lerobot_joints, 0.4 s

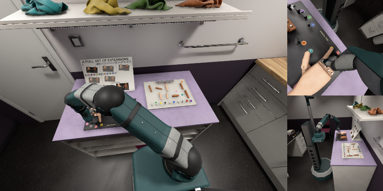R joints -54 52 75 53 -133, 446 469 82, 60 7 -80, -79 -9 -60, 0, tips 56 41 118, 21 47 122, 6 40 64. Torso joints 656. Base. Head -9 52. Camera 15 162 781, 61 -9 -78, -15 -99 0
{"j1.pos": -53.8, "j2.pos": 51.7, "j3.pos": 75.3, "j4.pos": 53.1, "j5.pos": -132.7, "grip.pos": 0, "thumb_x.pos": 56.1, "thumb_y.pos": 41.2, "thumb_z.pos": 118.0, "index_x.pos": 20.6, "index_y.pos": 47.3, "index_z.pos": 121.5, "middle_x.pos": 5.9, "middle_y.pos": 40.0, "middle_z.pos": 63.8, "t1.pos": 656.0, "forward.pos": 0.0, "left.pos": 0.0, "turn_left.pos": 0.0, "pan.pos": -8.6, "tilt.pos": 51.7}

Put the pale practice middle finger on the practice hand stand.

{"j1.pos": -50.8, "j2.pos": 47.5, "j3.pos": 81.5, "j4.pos": 51.2, "j5.pos": -134.0, "grip.pos": 0, "thumb_x.pos": 56.2, "thumb_y.pos": 41.4, "thumb_z.pos": 118.0, "index_x.pos": 20.6, "index_y.pos": 47.0, "index_z.pos": 121.5, "middle_x.pos": 5.8, "middle_y.pos": 40.2, "middle_z.pos": 64.1, "t1.pos": 656.0, "forward.pos": -0.1, "left.pos": 0.0, "turn_left.pos": 0.0, "pan.pos": -8.5, "tilt.pos": 51.6}
